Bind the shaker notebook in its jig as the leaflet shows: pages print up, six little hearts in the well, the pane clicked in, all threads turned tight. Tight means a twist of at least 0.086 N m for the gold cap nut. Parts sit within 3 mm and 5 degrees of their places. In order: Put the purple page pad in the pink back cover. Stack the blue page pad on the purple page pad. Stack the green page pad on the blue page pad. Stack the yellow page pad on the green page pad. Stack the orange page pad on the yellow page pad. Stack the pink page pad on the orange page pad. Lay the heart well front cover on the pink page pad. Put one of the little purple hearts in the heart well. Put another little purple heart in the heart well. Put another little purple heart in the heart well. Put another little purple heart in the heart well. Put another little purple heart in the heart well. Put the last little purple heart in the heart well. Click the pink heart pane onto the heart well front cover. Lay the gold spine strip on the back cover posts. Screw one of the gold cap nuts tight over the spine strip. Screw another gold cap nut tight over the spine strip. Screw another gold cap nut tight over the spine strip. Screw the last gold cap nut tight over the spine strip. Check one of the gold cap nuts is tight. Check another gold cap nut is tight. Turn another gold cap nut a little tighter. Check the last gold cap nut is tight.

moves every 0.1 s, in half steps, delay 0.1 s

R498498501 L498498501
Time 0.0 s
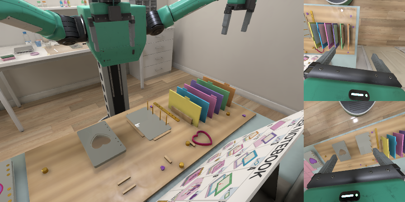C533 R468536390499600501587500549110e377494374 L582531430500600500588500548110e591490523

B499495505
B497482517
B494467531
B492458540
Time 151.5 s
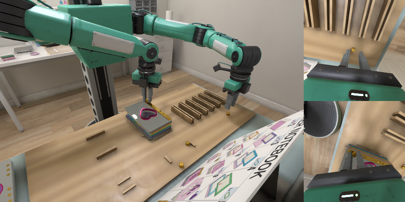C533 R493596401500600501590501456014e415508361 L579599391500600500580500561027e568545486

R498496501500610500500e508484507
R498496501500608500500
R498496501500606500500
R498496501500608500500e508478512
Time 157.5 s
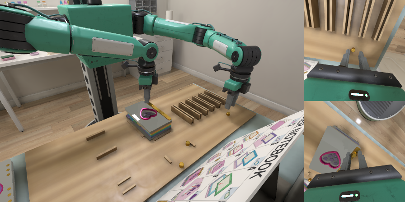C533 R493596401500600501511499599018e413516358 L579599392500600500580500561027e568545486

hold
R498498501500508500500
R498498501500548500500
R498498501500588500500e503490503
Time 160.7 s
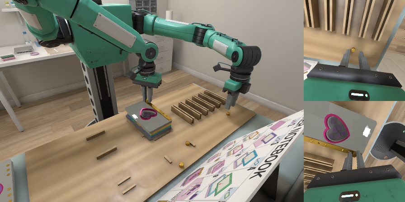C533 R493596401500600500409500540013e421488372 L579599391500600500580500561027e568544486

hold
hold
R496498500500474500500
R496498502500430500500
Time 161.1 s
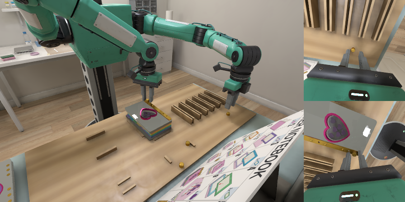C533 R493596401500600500407499538022e421488372 L580599392500600500580500561027e568544486

R498500501500402500500
R497500499500392500500
R497498499500390500500
R496498502500392500500e493528485
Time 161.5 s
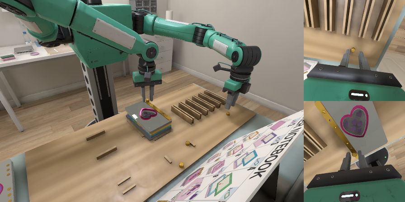C533 R493596401499600501406500466022e418494368 L579599391500600500580500561027e568544486

R498498501500390500500
R498500501500390500500
R498500501499390498500
R498500501499392498500e495524489
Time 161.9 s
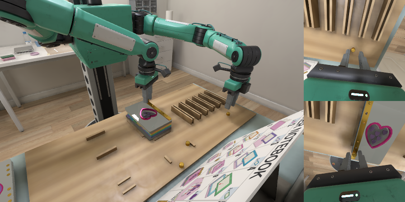C533 R493596401499600501463501407022e417500364 L579599392500600500580500561027e568545486

R496498502500392500500
R498498501500392500500
R497498499498390501500e498522492
R498498501500392500500
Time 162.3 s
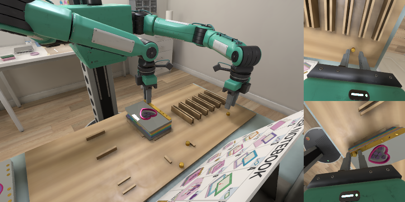C533 R493596401500600501544501410022e415505362 L579599392500600500580500561027e568545486

R498498501500392500500
R498500501500392500500e500518496
R496500502500392500500
R498498501500392500500
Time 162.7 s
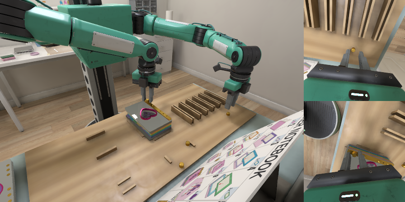C533 R493596401500600501596500472022e414509361 L579599391500600500580500561027e568545486

R498498501500390500500
R498498501498392501500e501512497
R498498501498392501500
R498498501500392500500
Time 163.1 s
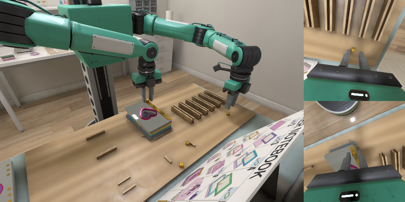C533 R493596401500600501590500543022e414512359 L579599391500600500580500561027e568545486

R498500501500390500500
R496500500500390500500e502510499
R498498501500416500500
R498498501500462500500
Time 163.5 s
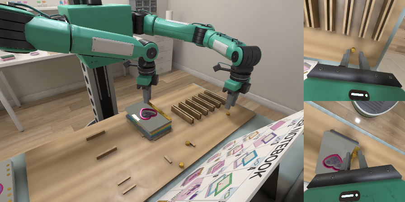C533 R493596401500600501520499598022e413515359 L579599391500600500580500561027e568545486

R498500501500492500500
hold
hold
R496498502500500500478
hold
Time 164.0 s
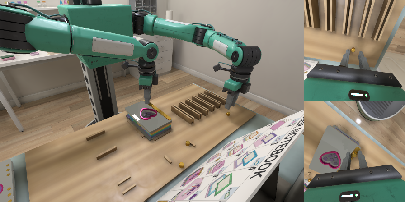C533 R493596401500600501511499599022e413516359 L579599391500600500580500561027e568545486

R498498501
hold
R498498501500526500500
R498498501500570500500
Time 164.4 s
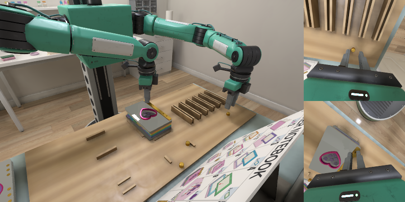C533 R493596401500600501511499599014e413516359 L579599391500600500580500561027e568545486

R498498501500598500500
R498498501500608500500e503490503
R498498501500606500500
R498498501500608500500
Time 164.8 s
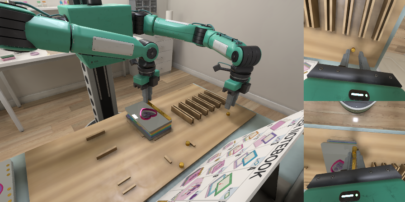C533 R493596401500600501570500571014e414514359 L579599391500600500580500561027e568545486

R498496501499608498500e504488505
R498496501499608498500
R498496501500610500500e505484506
R498496501500610500500
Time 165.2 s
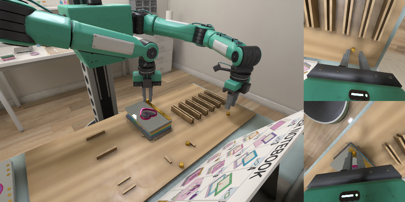C533 R493596401500600501600500497014e414511360 L579599391500600500580500561027e568545486

R498496501499606498500
R498496501499608498500e505482506
R496496502500608500500
R496496502500610500500
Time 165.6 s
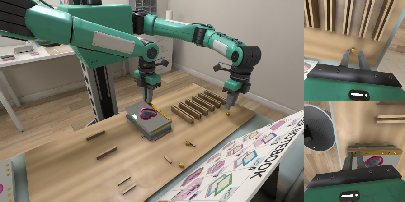C533 R493596401500600501572501431014e415507361 L579599391500600500580500561027e568545486

R496496502500608500500e506482508
R496496502500608500500
R496496502500610500500
R496496502500608500500e508478512
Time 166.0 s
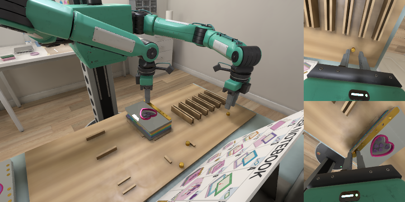C533 R493596401500600501486501401014e416503363 L579599391500600500580500561027e568544486

R496496502499608498500
R496496502499610498500
R497496503500608500500e511476515
R497496503502606499500
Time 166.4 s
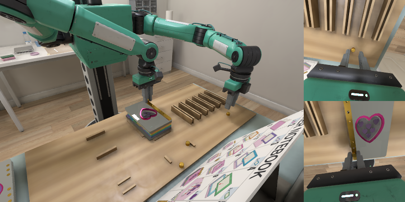C533 R493596401500600500423500436014e417497366 L579599392500600500580500561027e568545486

R497496503502608499500
R497496503502608499500e512472521
R499494503500584500500
R499494503500540500500
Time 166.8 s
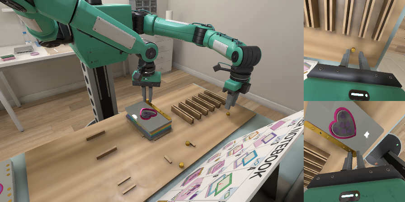C533 R493596401500600501403500523014e420491370 L579599391500600500580500561027e568545486

hold
hold
R499494503500500500510
R499494503500500500509
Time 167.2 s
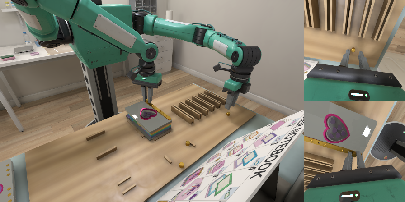C533 R493596401500600500409500540014e420489372 L579599391500600500580500561027e568545486

hold
hold
R497500499502492499500
R496500500500454500500
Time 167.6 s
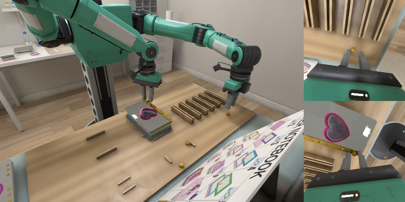C533 R493596401500600500409500540023e420489372 L579599392500600499580500561027e568545486

R496500500500412500500
R498500501500394500500
R498500501500390500500
R498498501500392500500
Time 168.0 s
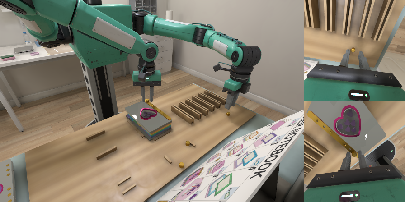C533 R493596401500600501401500485023e418494368 L579599392500600500580500561027e568545486

R498498501500392500500e493526485
R498498501499392498500
R496498502499392498500
R496500502500390500500
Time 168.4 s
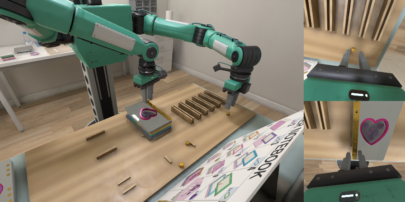C533 R493596401500600501444501417023e417500364 L579599392500600500580500561027e568545486

R497500499498390501500e498524490
R498498501498392501500
R498498501500390500500
R498500501500392500500e497522493
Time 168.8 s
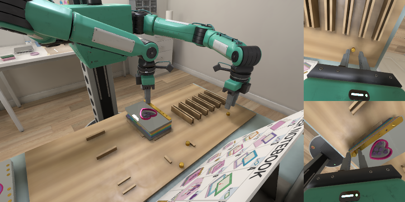C533 R493596401500600500525500403023e415505362 L579599391500600500580500561027e568544486

R497500499500392500500
R498498501500392500500
R498498501500392500500e500516496
R496498502500392500500
